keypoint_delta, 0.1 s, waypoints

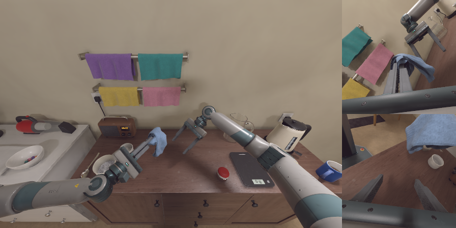R 50 547 449, -64 71 -30, -61 -22 76, 90. L -100 432 387, 57 -3 82, 57 73 -37, 4. Base. Head 0 35. Camera 802, 0 58 82, 100 0 0

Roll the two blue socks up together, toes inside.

R546522506447431471472446491 L499431534535496466553494456 B501499500 E499500
